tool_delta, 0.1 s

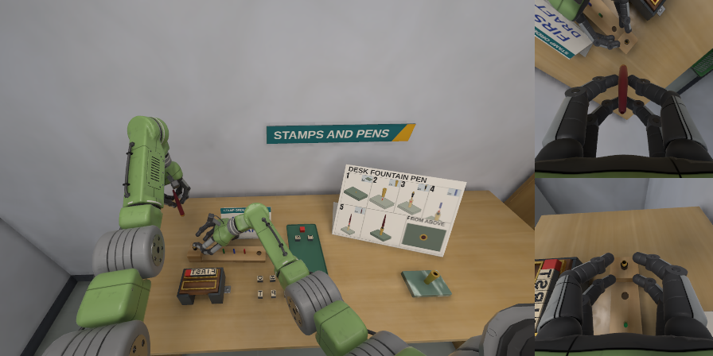R -239 705 459, -82 57 1, 1 0 100, 25, tips 18 -21 147, 18 20 147, -18 21 147, -18 -21 147. L -306 541 512, 0 100 0, -77 0 -64, 8, tips 18 11 146, 18 -14 146, -18 -6 146, -18 4 146. Base. Camera 803, 0 66 75, 100 0 0

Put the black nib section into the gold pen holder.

R500501522500500500501t500500500i500501500m500500500r500500500 L500500500500500500492t500489495i500517493m500517491r500483491
